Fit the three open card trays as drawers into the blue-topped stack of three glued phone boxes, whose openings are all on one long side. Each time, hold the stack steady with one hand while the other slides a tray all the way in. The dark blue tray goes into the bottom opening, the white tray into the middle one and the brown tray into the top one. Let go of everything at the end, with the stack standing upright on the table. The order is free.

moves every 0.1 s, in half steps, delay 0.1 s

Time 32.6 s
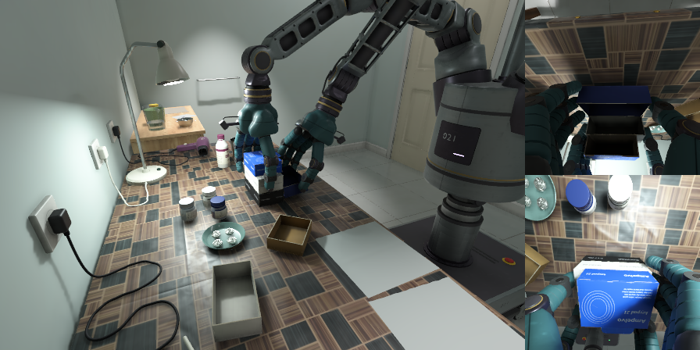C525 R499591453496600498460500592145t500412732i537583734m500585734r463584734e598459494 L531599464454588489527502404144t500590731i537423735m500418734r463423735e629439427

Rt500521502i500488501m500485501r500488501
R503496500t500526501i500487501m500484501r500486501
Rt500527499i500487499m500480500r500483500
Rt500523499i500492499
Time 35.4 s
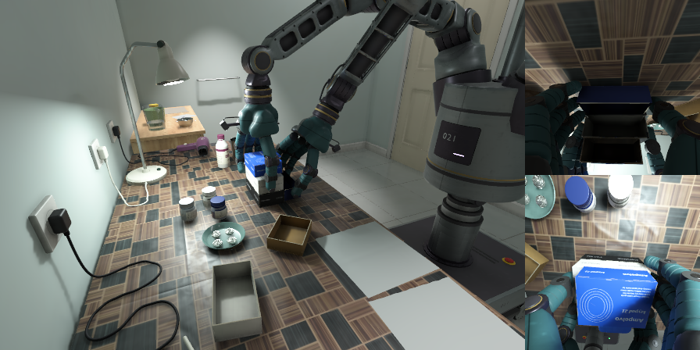C525 R499591453496600498460500592145t500409731i537578735m500582734r463580734e598460494 L525603461447584487527502404144t500591731i537423735m500418734r463423735e626443429

hold
L500502500498500501500
hold
hold
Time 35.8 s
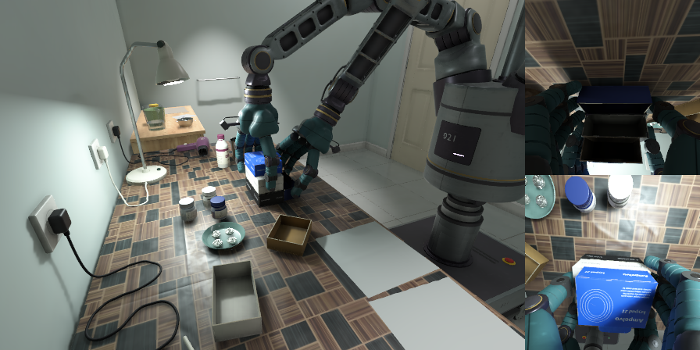C525 R499591453496600498460500592145t500409731i537578735m500582734r463580734e598460494 L524603461446583487528503404144t500591731i537423735m500418734r463423735e626443429

hold
Lt500499500m500502500
Lt500499500m500500501
Lt500501500i500499500m500499500r500499500
Lt500502500i500498500m500498500r500498500
Lt500503500i500497500m500498500r500497500
Lt500503500i500496500m500497500r500496500
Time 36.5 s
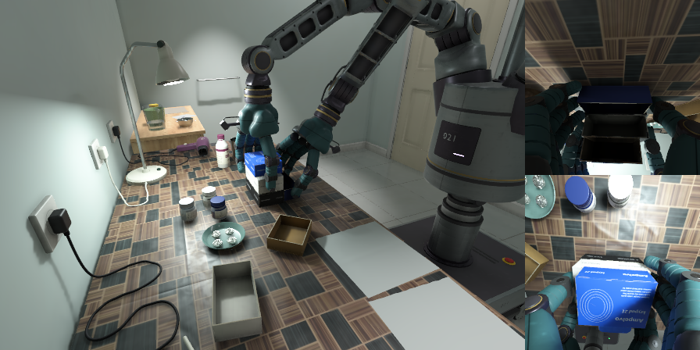C525 R500591453496600498460500592145t500409731i537578735m500582734r463580734e598460494 L524603461446583487528503404148t500593731i537423734m500417734r463422735e626444428

Lt500507500i500485500m500492500r500489500
Lt500505501i500481500m500491500r500486500
Lt500502501i500479500
Li500485499
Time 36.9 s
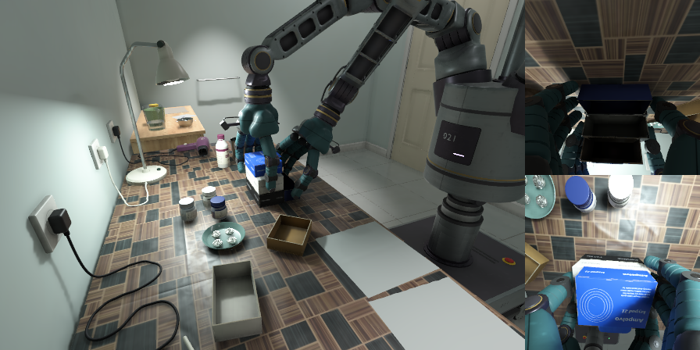C525 R500591453497600498460500592145t500409731i537578735m500582734r463580734e598460494 L524603461446583487528503404162t500599732i537409735m500409735r463410735e626444429

Lt500498500
hold
R503496500 L515496506t500499500i500500499
L536494511i500502500
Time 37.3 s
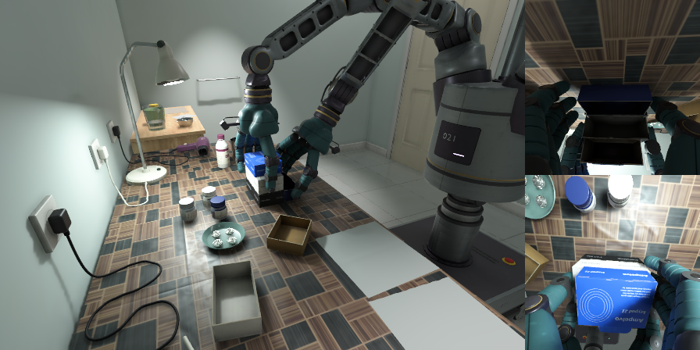C525 R499591453497600498460500592145t500409731i537578735m500582734r463580734e598460494 L524603461446583487528502404161t500596732i537398734m500407735r463407735e626444429

L554494517i500504500
L562494518i500507501
L553494526504498502500
L534492540510498505500i500505501
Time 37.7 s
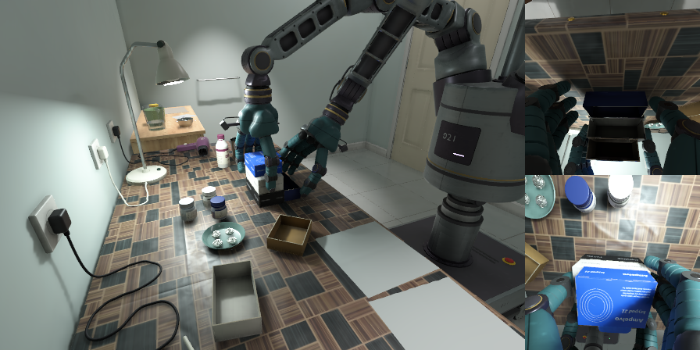C525 R500591453497600498460500592145t500409731i537578735m500582734r463579734e598460494 L535603465446583487528503404161t500596732i537403734m500407735r463407735e628441427

L508490556518496509500
L486490570524494513500
L470488570529494515500
L465488564527496516500
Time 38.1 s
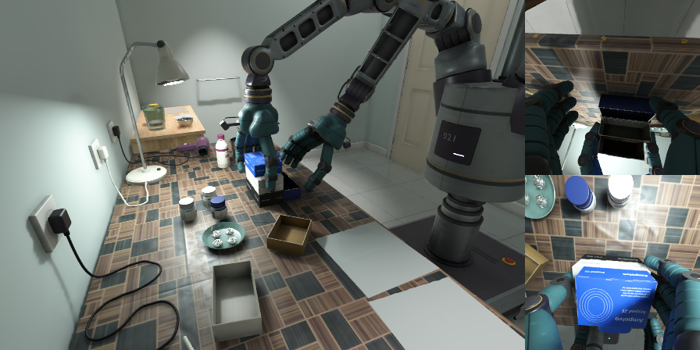C525 R499591453496600498460500592145t500409731i537578735m500582734r463579734e598460494 L535601478440580495531518407161t500596732i537406735m500407735r463407735e627446423

L466488540520498512500
L468492514511500507500
L461492494
L456496482
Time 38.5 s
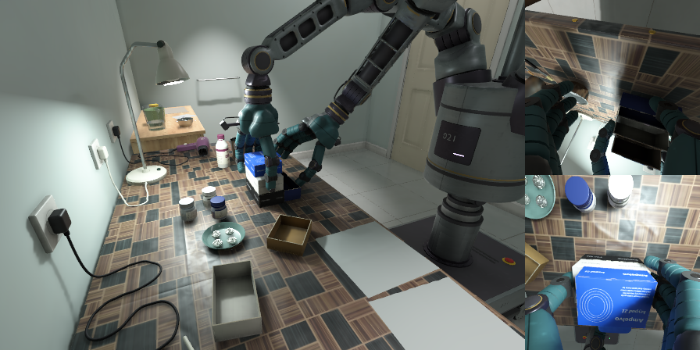C525 R499591453496600498460500592145t500409731i537578735m500582734r463579734e598460494 L527599485435576502532530410161t500596732i537406735m500407735r463407735e625452420

L451496479
L450494482
L456494485
L466494487e494512508
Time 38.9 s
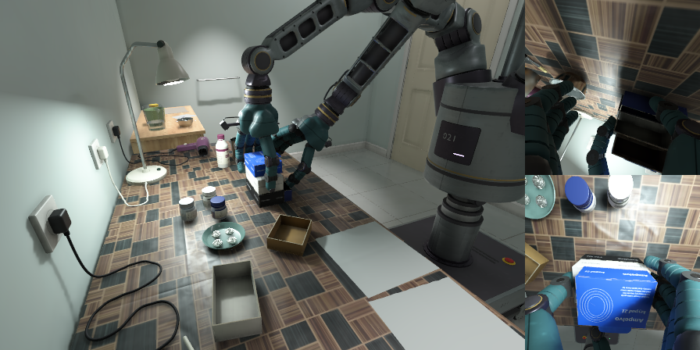C525 R499591453496600498460500592145t500409731i537578735m500582734r463579734e598460494 L517599481435576503531530410161t500596732i537406735m500407735r463407735e625453421

L477496491e495510507
L485494494e495510507
L492496496e495510504
Le497510500
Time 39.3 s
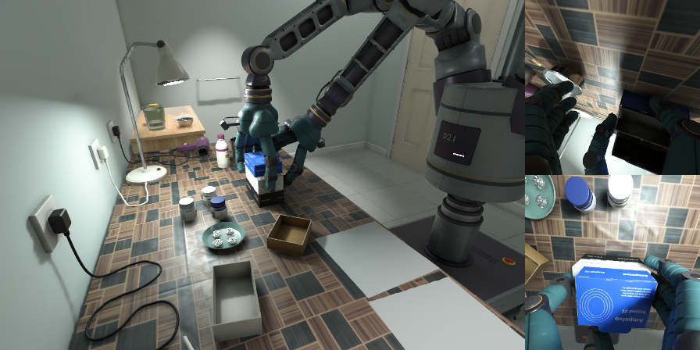C525 R499591453496600498460500592145t500409731i537578735m500582734r463579734e598460494 L512599479435576503531531410161t500596732i537406735m500407735r463407735e624453423

hold
hold
hold
L506496500t500506500i500494500m500493500r500494500
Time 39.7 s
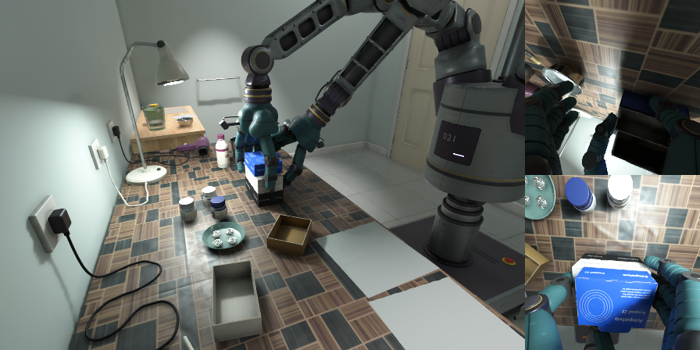C525 R499591453496600498460500592145t500409731i537578735m500582734r463579734e598460494 L512599479435576503532531410161t500596732i537406735m500407735r463407735e624453423

L511496501t500508500i500493500r500493500
L522496505t500509500m500494500
L534494506t500504500
L552480493496502495500t500501500
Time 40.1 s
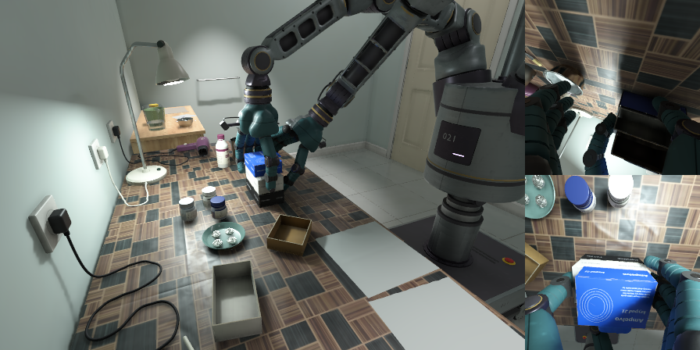C525 R499591453497600498460500592145t500409731i537578735m500582734r463579734e598460494 L515599480434575503531531410176t500605732i537400735m500400735r463400735e625453421

L568462471494502490500t500498500
L574448451490500485500
L573446435489500481500
L568448426488500479500e545400522
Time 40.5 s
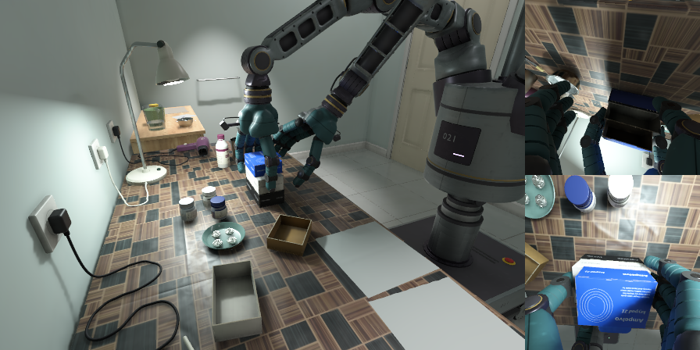C525 R500591453497600498460500592145t500409731i537578735m500582734r463579734e598460494 L530591471440580499532523408175t500603732i537400735m500400735r463400735e632437419

L565450419486500478500e545406522
L560452413486500478500e545420517
L553456405488500479500
L544464400489500481500
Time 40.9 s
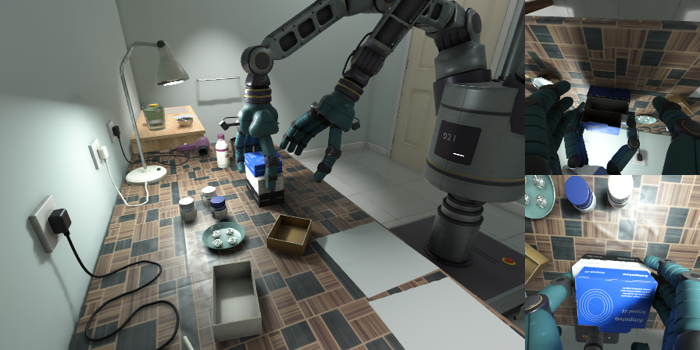C525 R500591453497600498460500592145t500409731i537578735m500582734r463579734e598461494 L542581453451587494532511406175t500603732i537400735m500400735r463400735e643419419

L534470395489500481500
L523476391490502482500
L513482389490502485500
L501488387492502488500
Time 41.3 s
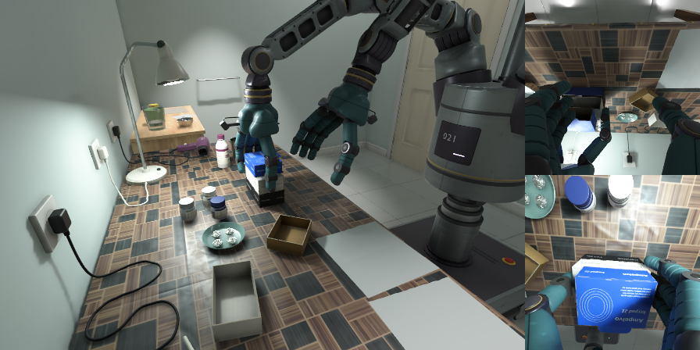C525 R499591453497600498460500592145t500409731i537578735m500582734r463579734e598460494 L548577431461591489530501405175t500603732i537400735m500400735r463400735e651414411

L491494387492502491500
L481500385495502494500
L473504391495502497500e499546438
L465508391496502498500e496552440
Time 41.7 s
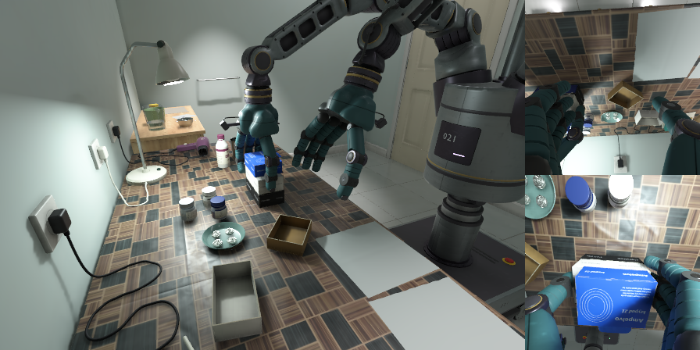C525 R500591453496600498460500592145t500409731i537578735m500582734r463579734e598460494 L544577407466593486528496404175t500603732i537400735m500400735r463400735e653420399

L457510397498504501500e494556447
L450514401498504504500e491562450
L446512402498504507500
L441514406498504507500
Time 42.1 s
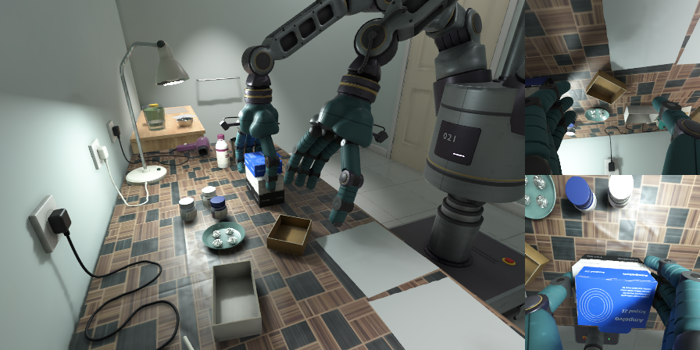C525 R499591453496600498460500592145t500409731i537578735m500582734r463579734e598459494 L534581386466593487525495403175t500603732i537400735m500400735r463400735e652432387

L438516408499504508500
L433516412499504511500
L430516415499504514500
L426514419499504514500
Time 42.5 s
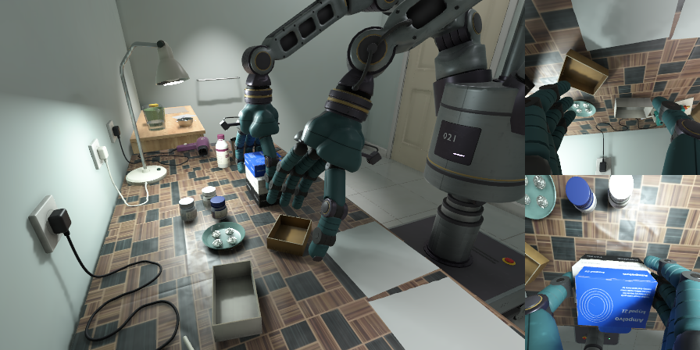C525 R500591453496600498460500592145t500409731i537578735m500582734r463579734e598459494 L520585367462592489521497402175t500603732i537400735m500400735r463400735e650448379

L423514418499504514500
L418514422499504514500
L419514427500504516500
L430512439499504517500
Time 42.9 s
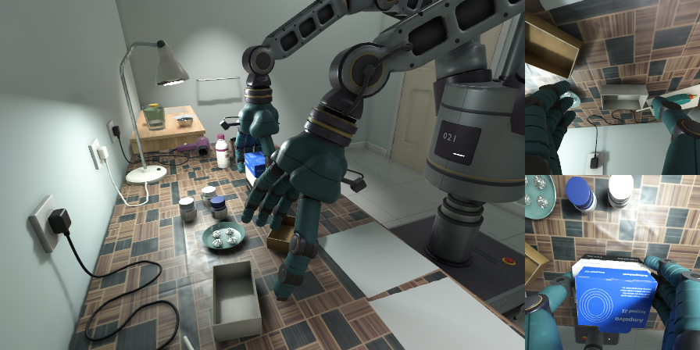C525 R499591453496600498460500592145t500409731i537578735m500582734r463579734e598459494 L504589351457590493517501401175t500603732i537400735m500400735r463400735e645471376

L444508453497502515500
L469502476
L488496495
L497492503
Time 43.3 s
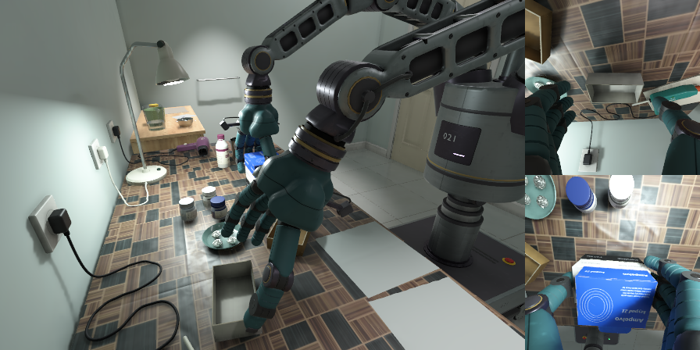C525 R500591453496600498460500592145t500409731i537578735m500582734r463579734e598459494 L496591344452587494515502401175t500603732i537400735m500400735r463400735e642482378

hold
L500498503t500497500i500502500m500502500r500502500
L505518503t500491500i500508500m500508500r500508500
L508536504t500488500i500511500m500511500r500511500
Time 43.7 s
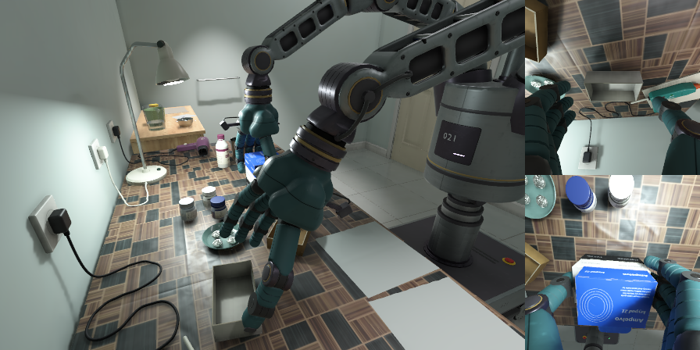C525 R500591453497600498460500592145t500409731i537578735m500582734r463579734e598460494 L496592344451587493516501401170t500600732i537402735m500402735r463402735e642481378

L508544501t500490500i500511500m500512500r500511500
L504538502t500493500i500511500m500512500r500511500
L505532503t500495500i500511500m500512500r500511500
L503524503t500495500i500505500m500505500r500505500
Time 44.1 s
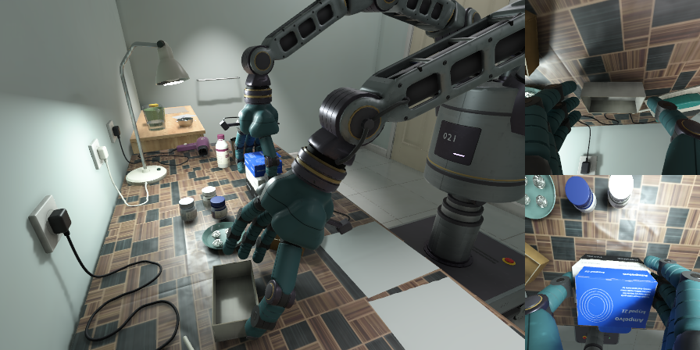C525 R499591453496600498460500592145t500409731i537578735m500582734r463579734e598460494 L497601343451587493516501401145t500590732i537416735m500418735r463417735e642487378

L503510503t500493500i500505500m500505500r500505500
Lt500491500i500504500m500502500r500503500
L503498503t500496501i500504500m500505500r500504500
L503498503t500487501i500510500m500510500r500509500
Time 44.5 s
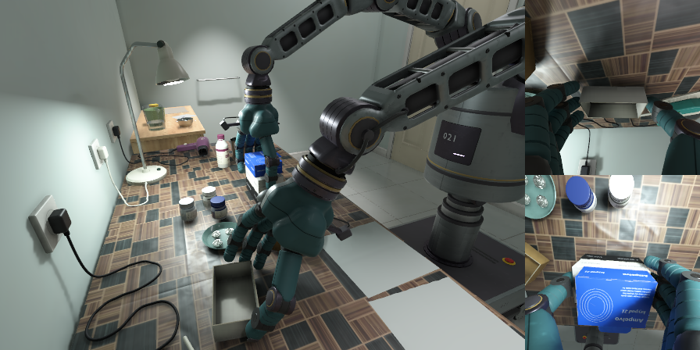C525 R500591453496600498460500592145t500409731i537578735m500582734r463579734e598460494 L497603343451587493516501401137t500585732i537420734m500420735r463421735e641489378

Lt500477500i500515500m500517500r500513500
Lt500477500i500513500
Lt500478500i500510501m500519500r500512500
Lt500485500i500501500m500517500r500509500
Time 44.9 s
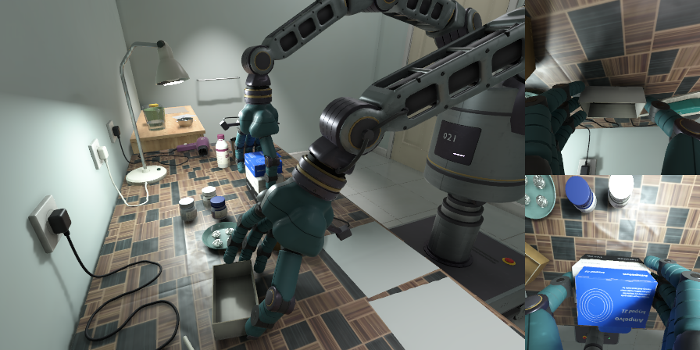C525 R500591453497600498460500592145t500409731i537578735m500582734r463579734e598460494 L497603343451587493516501401133t500581732i537432734m500420734r463427734e642488378

L503494503497500500500t500491500i500496500m500514500r500505500
L504474507t500495500i500492500m500512500r500502500e500498503
L509448516t500498500i500497500m500511500r500500501
L524430540497498500500t500498500i500499500m500510500r500498500
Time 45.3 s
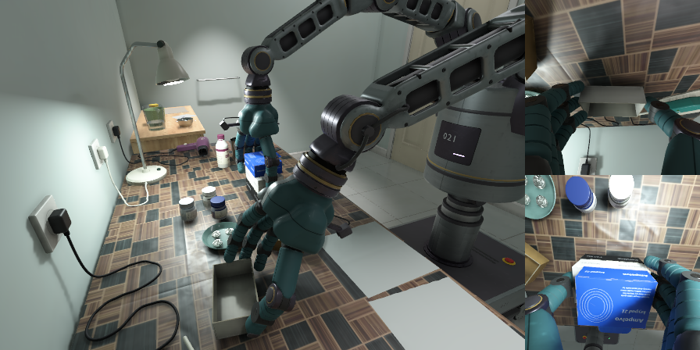C525 R499591453497600498460500592145t500409731i537578735m500582734r463579734e598460494 L498599344450586492516500401135t500583732i537427735m500420734r463429734e643484376

L537428568497498497500t500499500m500509500r500497500
L550438586499498496500i500499500
L557448588499498496500t500498500m500508500
R501496502 L561458587500498494500t500498500r500501500
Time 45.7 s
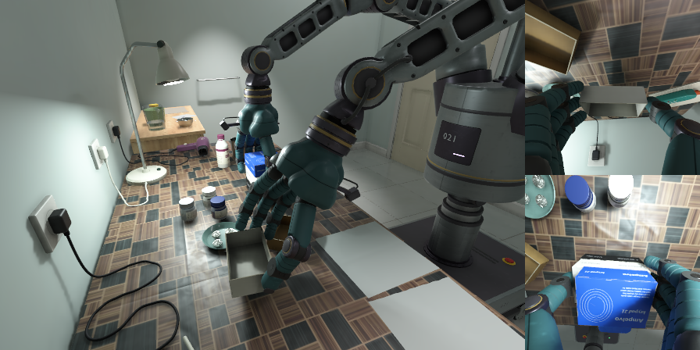C525 R500591453497600498460500592145t500409731i537578735m500582734r463579734e598460494 L507587359450586489519499402136t500585732i537428735m500421734r463427734e648457377

L564464588500498494500t500498500r500501500
L565472589500498494500m500507500
L566478591500498494500i500499500e502434540
L566486591500496494500m500506500e499444543
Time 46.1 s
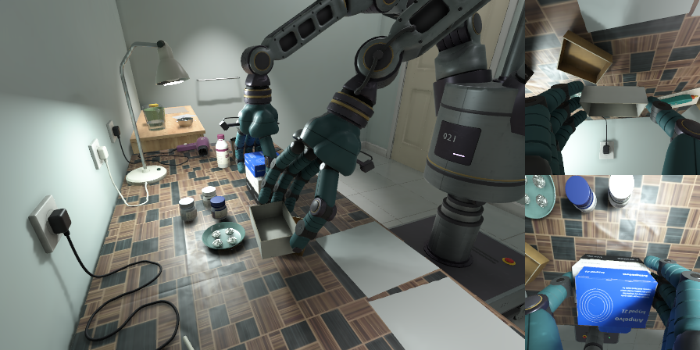C525 R500591453497600498460500592145t500409731i537578735m500582734r463579734e598460494 L521582377451586488521499402136t500586732i537427735m500422734r463427734e651436386

L566492591500496494500r500499500e494448552
L566498591500496494500t500498500
L565502592500496494500
L563508593500496494500
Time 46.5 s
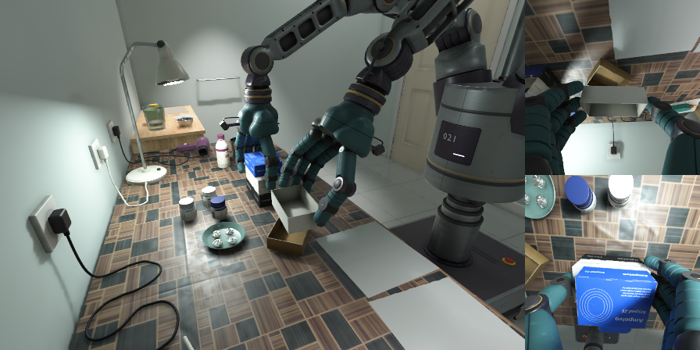C525 R500591453497600498460500592145t500409731i537578735m500582734r463579734e598460494 L534581395452587488524499403136t500587731i537427735m500422734r463427734e650422401

L562512594500494494500e484480553
L557516596499494496500e486492536
L554520598500494497500
L547524602
